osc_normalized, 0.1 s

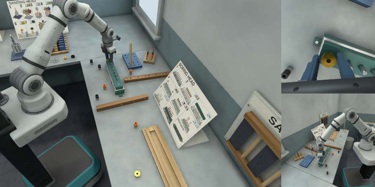R 634 100 92, 0 0 -100, -3 -100 0, 36. Base. Camera -95 -858 1019, 51 45 -73, 69 -72 4

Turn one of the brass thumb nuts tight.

[0.000, 0.000, 0.000, 0.000, 0.000, 0.000, 1.00, 0.000, 0.000, 0.000]
